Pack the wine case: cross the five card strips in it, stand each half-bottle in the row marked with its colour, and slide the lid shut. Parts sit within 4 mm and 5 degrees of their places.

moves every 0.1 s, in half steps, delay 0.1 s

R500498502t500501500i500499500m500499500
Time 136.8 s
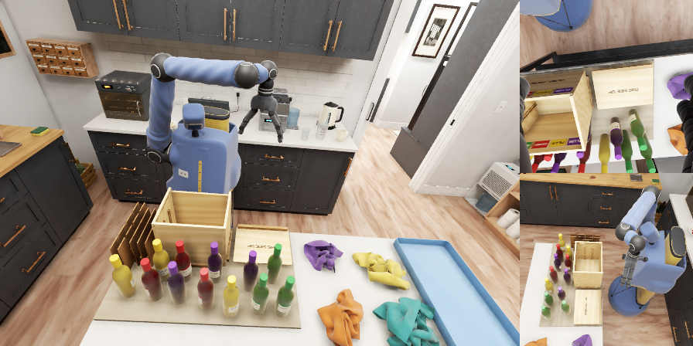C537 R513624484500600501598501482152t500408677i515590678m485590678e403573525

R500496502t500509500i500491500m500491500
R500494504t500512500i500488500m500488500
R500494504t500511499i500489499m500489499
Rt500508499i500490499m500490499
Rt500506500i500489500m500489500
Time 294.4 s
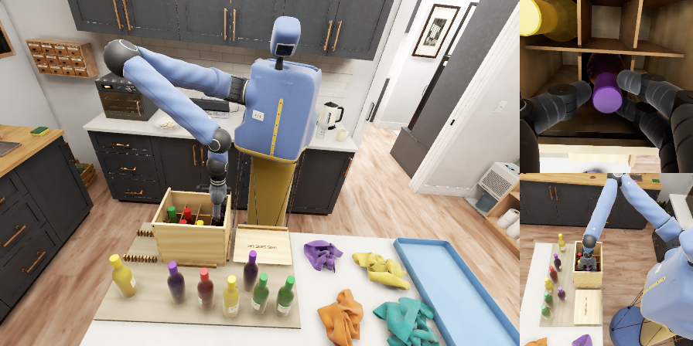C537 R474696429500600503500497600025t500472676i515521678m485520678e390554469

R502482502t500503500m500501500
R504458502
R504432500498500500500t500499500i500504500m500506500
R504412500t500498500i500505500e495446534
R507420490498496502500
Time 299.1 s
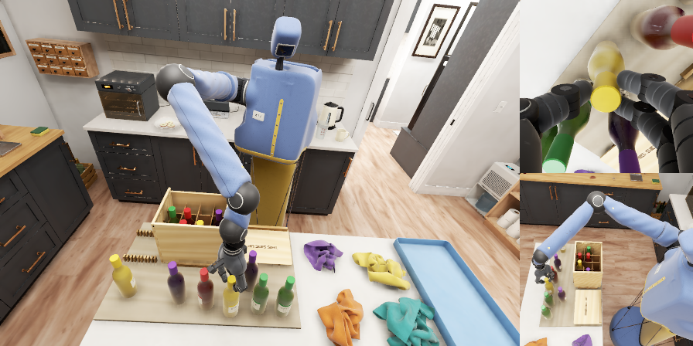C537 R496698355501600501439500579021t500475677i515520678m485517678e441561440

Rt500525489i500482493m500482492
Rt500532484i500477490m500476489
R504480502t500528487i500480492m500479491
R504454502t500522491i500484494m500483493
R504422500m500482493
R502394502500498502500t500525489i500481492m500480491
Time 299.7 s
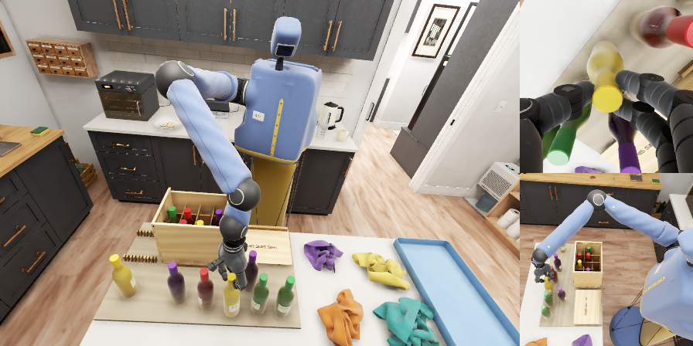C537 R496693355501600501439500579017t500478676i515518677m485516678e441559441

R504382502t500528487i500479491m500477490e521436520
R504386502502496500500t500529486i500477490m500476489e521440520
R504388500e521446520
R504388500500498500500e522446522
R504390500500498502500e524448522
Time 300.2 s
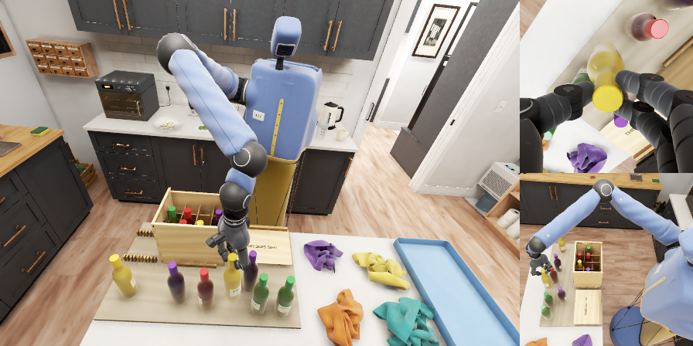C537 R496664355500600501437500577016t500478676i515518677m485516678e443542447

R504388502e528450522
R504390504502498500500e528450524
R501394508502496500500
R497408516
R490426525500498502500
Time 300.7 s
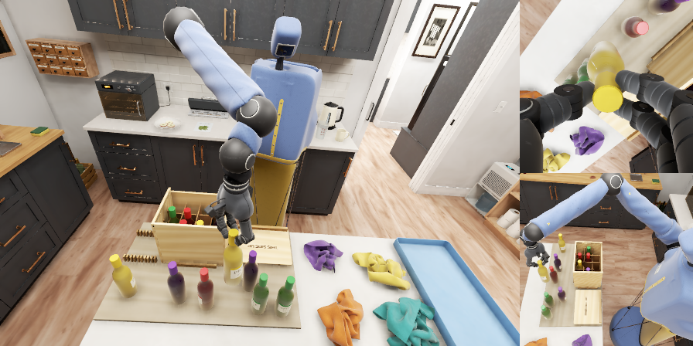C537 R496636355500600501435499576016t500478676i515518677m485516678e448526455

R481442539
R476454550502498500500
R467468566502498500500
R460480581502496500500
R455488591
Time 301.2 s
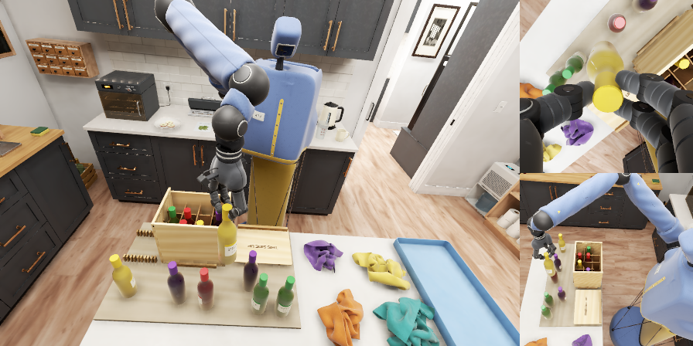C537 R489625368499600501433499575016t500478676i515518677m485516678e439515466

R453492595502498500500
R455494595502498502500e430482553
R455492595502498502500e433482557
R457492593504498500500e433486557
R455494595504498500500e431490559
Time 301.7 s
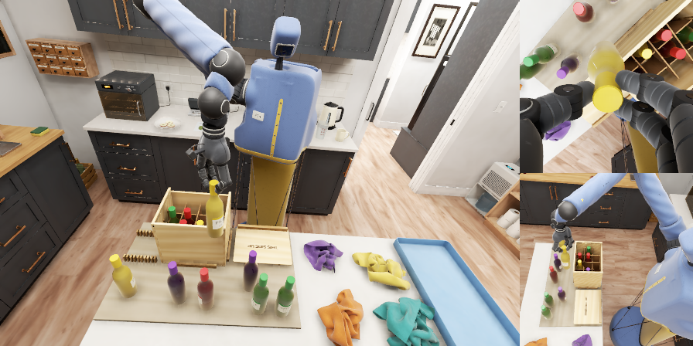C537 R475624393499600501432499573016t500478676i515518677m485516678e418509482

R453496597e433492561
R453494595502496502500e437494563
R457494589e441498562
R462496581502498500500e448500556
R471506566504498500500e457506543
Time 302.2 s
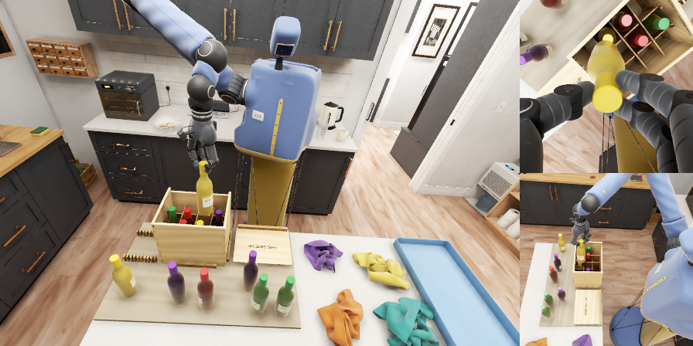C537 R462624418498600501430498571016t500478676i515518677m485516678e399507501

R478516548e466512526
R486532531e473520506
R493548519e477524492
R497564512e480534478
R502578506e482542467
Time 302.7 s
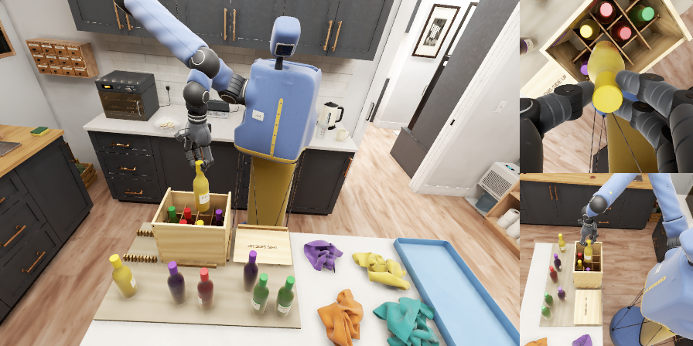C537 R457634429498600503429497571016t500478676i515518677m485516678e390510506

R504572504e486540467
R504552504e488530475
R504526502e491520487
Re494510496
hold
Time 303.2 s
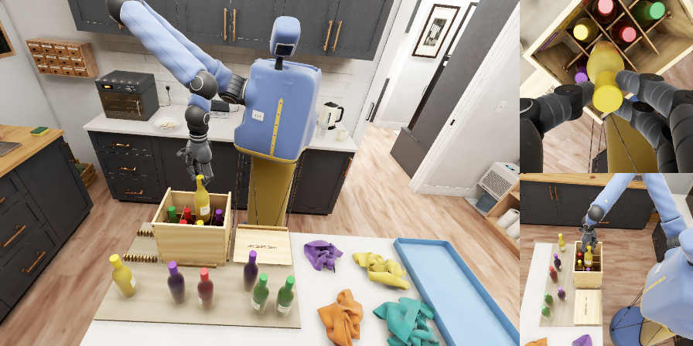C537 R457650429498600503429497571016t500478676i515518677m485516678e388518499

hold
hold
R504498500
R504502500
R504504500
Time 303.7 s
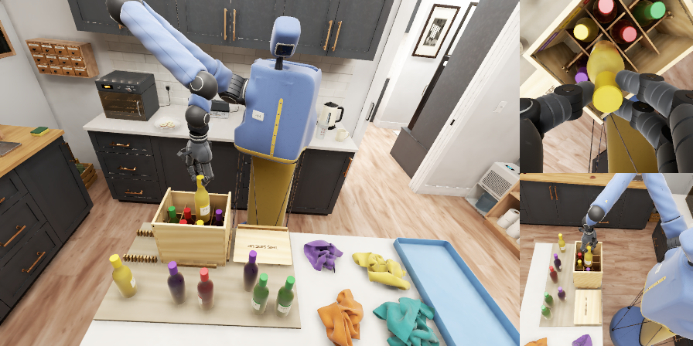C537 R457650429498600503429497571016t500478676i515518677m485516678e387518499

R504504500
R504504500
R504504502
R504504502
R504506502
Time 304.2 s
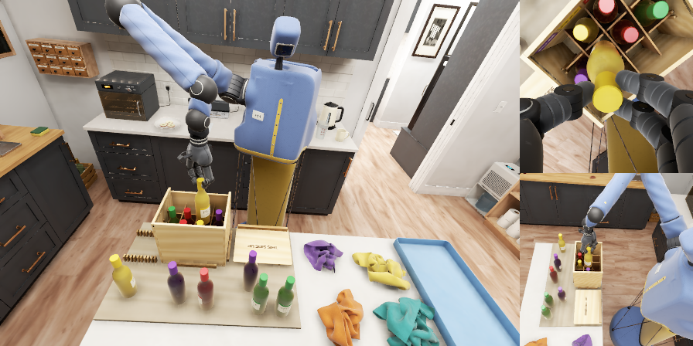C537 R457653429498600503429497571016t500478676i515518677m485516678e387520497

R504506502
R504502502
R504498502
hold
hold
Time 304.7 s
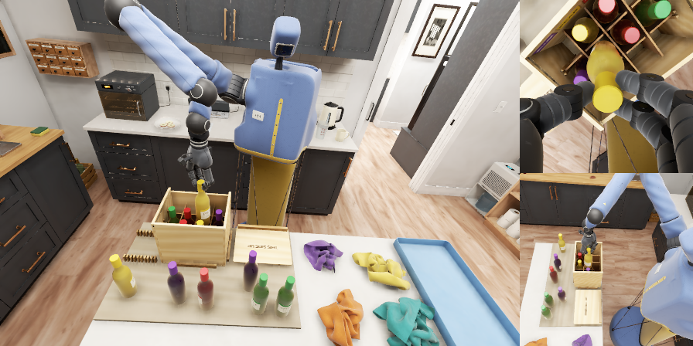C537 R457655429498600503429497571016t500478676i515518677m485516678e387522496

R504514500
R504540500e496526478
R504562500e494538469
R504570500e495544465
R504576502e493548463
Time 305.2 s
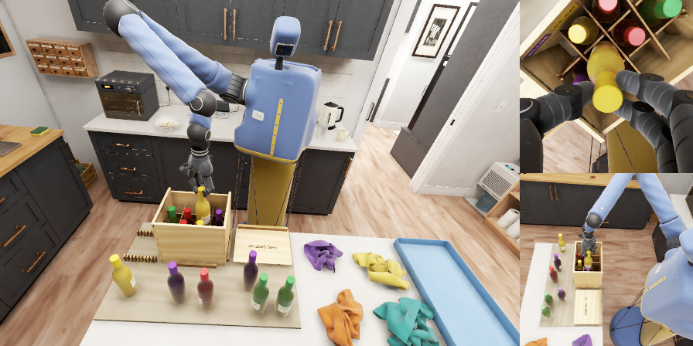C537 R457666429498600503429497571016t500478676i515518677m485516678e387526492

R504578502e493552463
R504576502500500500500e485564465
R502572502e470586468
R502558502
R502548502
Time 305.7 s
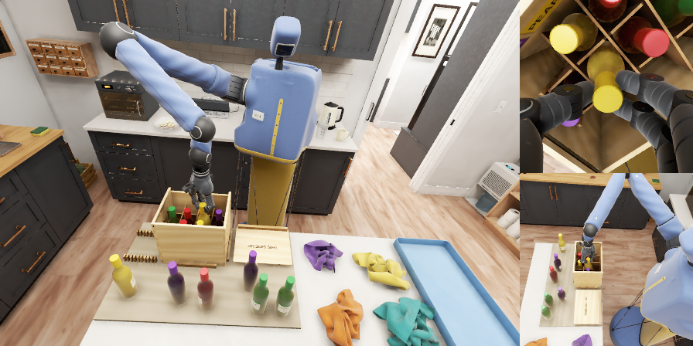C537 R458688429499600504429496571016t500478676i515518677m485516678e384543481

R504532502
R506520502
R504508502
Rt500528487i500477489
hold
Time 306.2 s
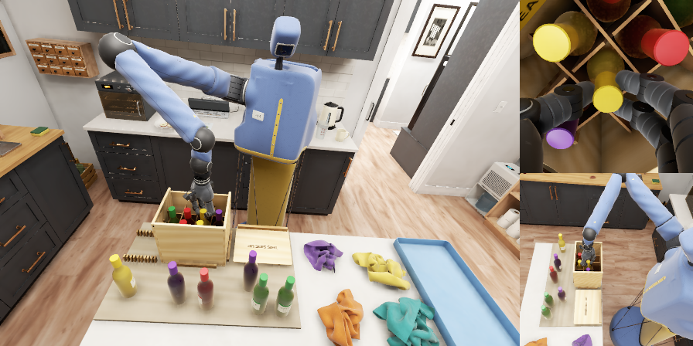C537 R458696429498600503429496571016t500479676i515518677m485516678e383550477

hold
R502494500
hold
hold
hold
hold
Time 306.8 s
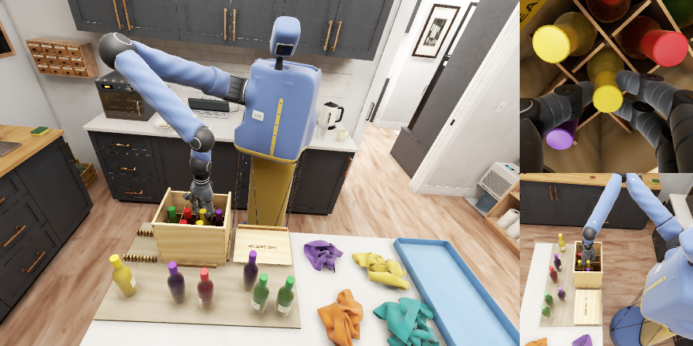C537 R457696429499600503429497571016t500478676i515518677m485516678e383550477

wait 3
Rt500526488i500478490m500477489
R504498502t500513495i500489496m500488495
Rt500499500i500500501m500500501
Rt500499500i500502500m500502500
R502498500t500498500i500503500m500503500
Rt500497499i500503499m500503499
Rt500497500i500503500m500503500
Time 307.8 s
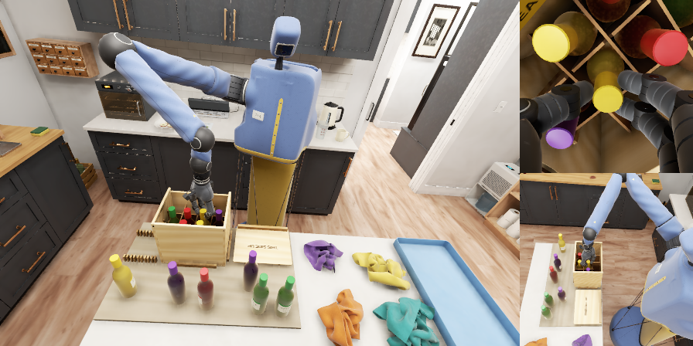C537 R457696429498600503429497571022t500475676i515521678m485519678e383550477

Ri500502500m500502500
Rt500501500
R504482502t500502500
R504460502i500501500m500503500
R504436500498500498500t500498500i500503500m500506500
R504418500e487458539
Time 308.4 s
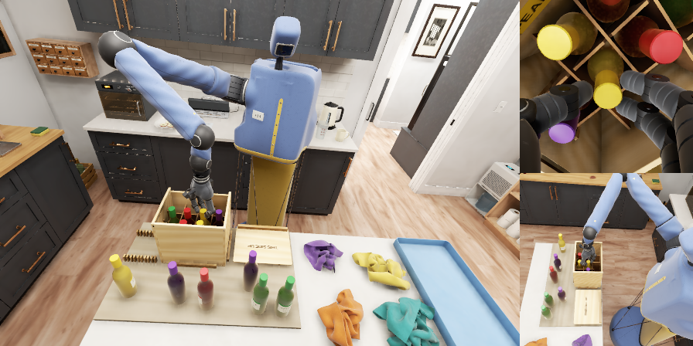C537 R457692429498600503429497571025t500475676i515523678m485522678e382548479

R504420494498496498500i500503500e493456536
R507438481498492498500e502468520
R513466455498488498500t500499501e514486495
R517488431500482500500
R520502415500478500500
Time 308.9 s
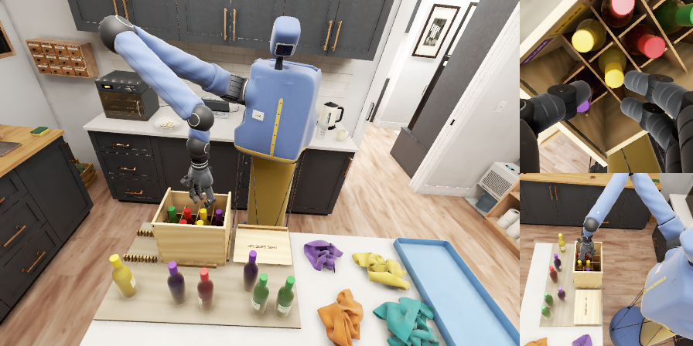C537 R459676424501600501426500567032t500472676i515527678m485527678e383539485

R523506407500474500500
R523506407498474500500
R523506407498474502500e556508448
R521504407498474502500e560508448
R523504407496474500500e560512450
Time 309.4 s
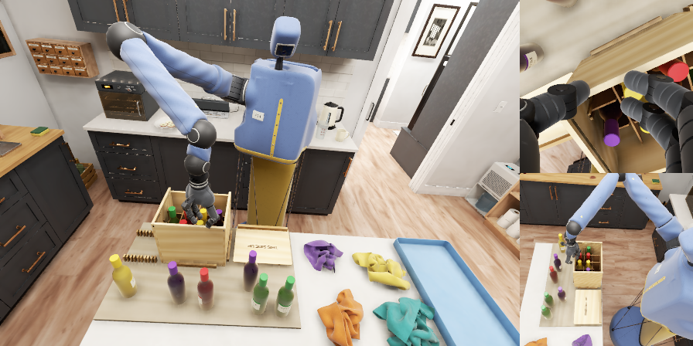C537 R463678399501600502412500548033t500471677i515527678m485527678e397541471

R523506405498472500500
R523506405498472500500
R521506407496474502500
R521506411496476502500
R520504427498480500500
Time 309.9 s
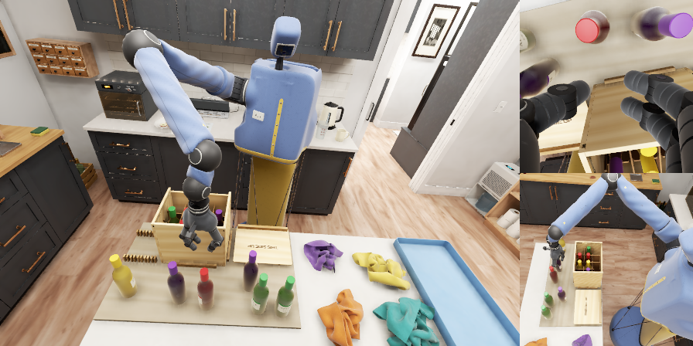C537 R469680373501600502403500524033t500471677i515527678m485527678e415544457

R514502449498486500500e528540468
R508500473496492502500e505538480
R503500492
hold
R504496502500500500500
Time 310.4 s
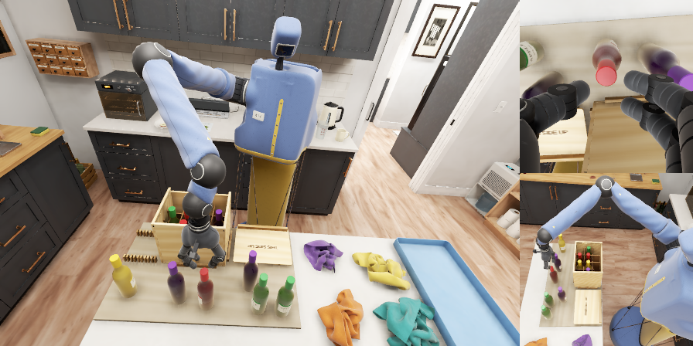C537 R471681360501600501401500512033t500471677i515527678m485527678e422550451

hold
hold
R502512502
R502534502
R502552502
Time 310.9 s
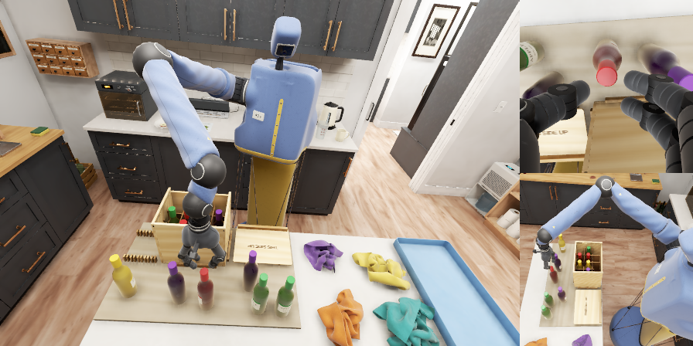C537 R471682360501600501401501512033t500471677i515527678m485527678e422551450

R504560500t500501500m500499500
R504554502t500506500i500496501m500495500
R504542504
R502524502498500502500t500506500i500496500m500495500
R502508502t500499500i500494500m500495500
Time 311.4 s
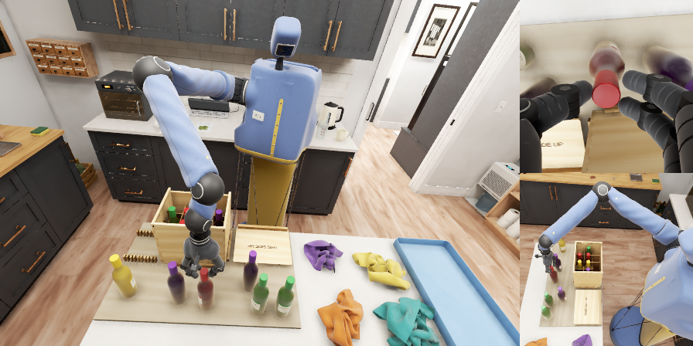C537 R471697360501600501401500512026t500475677i515525678m485523678e422560447

Rt500498500i500494500m500495500
Ri500495500m500495500
Ri500494500m500495500
Ri500494500m500495500
Rt500509497i500495498m500495498
Rt500522492i500487494m500487494
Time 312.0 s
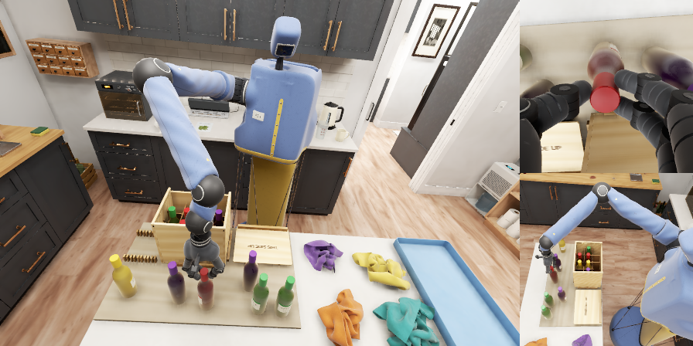C537 R471698360500600501401500512020t500474677i515516679m485516679e422560447

Rt500532485i500479489m500480490
Rt500532485i500477489m500478490
Ri500477489m500477489
hold
hold
R502494502
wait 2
R504490502
R504466502
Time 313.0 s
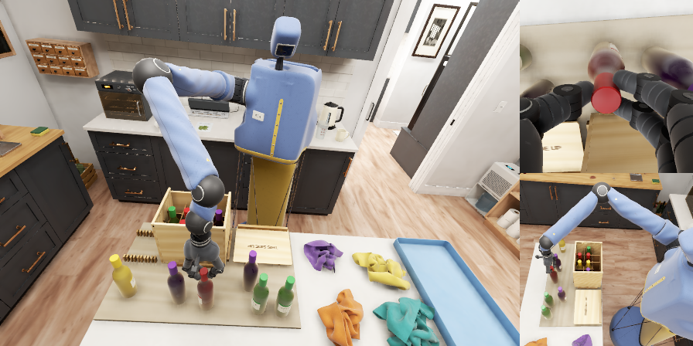C537 R471698360500600501401500512016t500477676i515516678m485515677e422560447

R504438502
R504408502500498500500
R504388502
R502382500500498500500
R502384500502496500500
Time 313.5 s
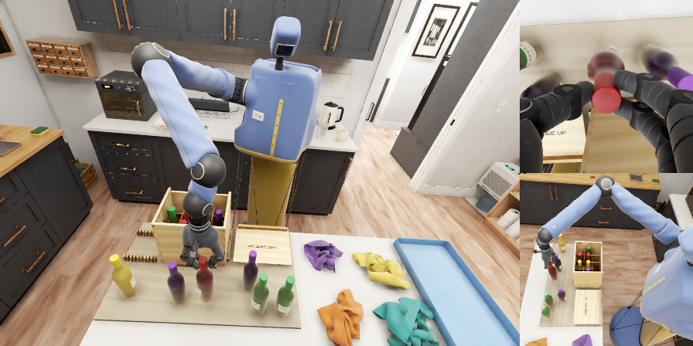C537 R471678360500600500401500511016t500477676i515516678m485515677e421550451

R504388500
R504386500502498500500e525444520
R504388502500498500500e527444520
R504388502500498500500e527446520
R502392506e527452520
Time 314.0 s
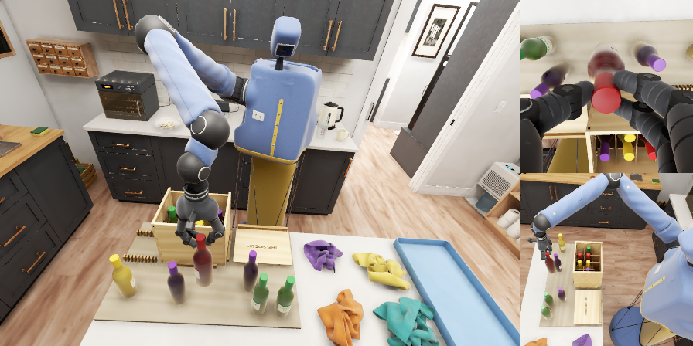C537 R471650360500600500400500509016t500477676i515516678m485515677e425533458

R499398510502496500500e524454522
R494414522e512462523
R491430533e496466528
R484450549500498502500e479470535
R477462562e465472541
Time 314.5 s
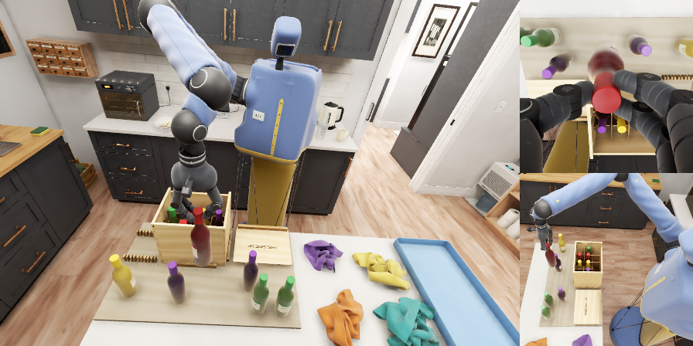C537 R469628365500600501400500507016t500477676i515516678m485515677e426520467

R472474578502498500500e448478548
R469484592502496500500e436482553
R464490600e429486561
R464494602502498500500e431488563
R464494602502498500500e433492563
